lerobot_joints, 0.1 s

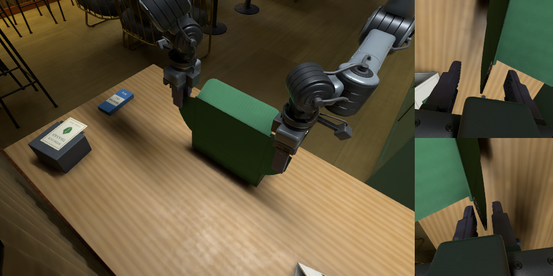R joints 58 31 -98 99 -73 -31 68, 351 -154 190, -2 -8 -100, 100 -5 -1, 24. L joints -7 -2 -3 102 -48 -99 -42, 364 175 190, -1 7 -100, -100 4 1, 60. Torso joints 673. Base. Camera 775 205 678, -55 -34 -77, -57 82 5
{"right_j1.pos": 58.4, "right_j2.pos": 31.4, "right_j3.pos": -98.2, "right_j4.pos": 98.6, "right_j5.pos": -73.3, "right_j6.pos": -31.1, "right_j7.pos": 68.5, "right_grip.pos": 25, "left_j1.pos": -6.5, "left_j2.pos": -2.2, "left_j3.pos": -2.8, "left_j4.pos": 101.8, "left_j5.pos": -48.3, "left_j6.pos": -99.0, "left_j7.pos": -42.0, "left_grip.pos": 64, "t1.pos": 672.7, "forward.pos": 0.0, "left.pos": 0.0, "turn_left.pos": 0.0}

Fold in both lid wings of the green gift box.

{"right_j1.pos": 58.4, "right_j2.pos": 31.5, "right_j3.pos": -98.2, "right_j4.pos": 98.7, "right_j5.pos": -73.3, "right_j6.pos": -31.1, "right_j7.pos": 68.4, "right_grip.pos": 0, "left_j1.pos": -6.5, "left_j2.pos": -2.1, "left_j3.pos": -2.8, "left_j4.pos": 101.7, "left_j5.pos": -48.3, "left_j6.pos": -99.0, "left_j7.pos": -42.0, "left_grip.pos": 21, "t1.pos": 672.7, "forward.pos": 0.0, "left.pos": 0.0, "turn_left.pos": 0.0}
